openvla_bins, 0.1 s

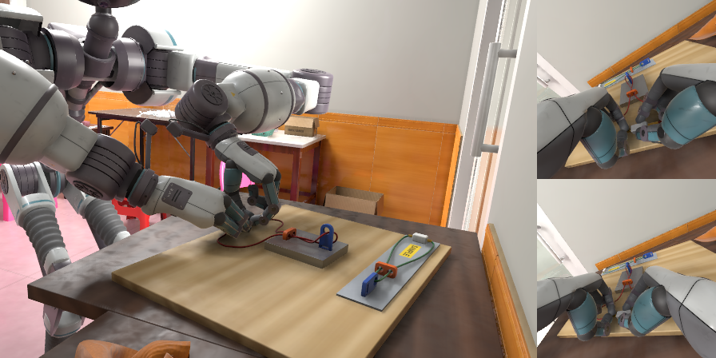R -57 82 783, 50 44 75, 75 20 -63, 0, tips 24 44 153, 24 72 155, 9 57 78. L -30 87 825, 1 99 17, -93 -5 35, 0, tips 19 -51 133, 28 -66 135, 9 -55 79. Base. Camera 1078, 6 -97 -24

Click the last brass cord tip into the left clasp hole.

128 128 128 128 128 128 0 128 128 128 128 128 128 128 128 128 127 128 127 129 128 127 0 128 128 128 128 128 128 128 128 128 128 128 128
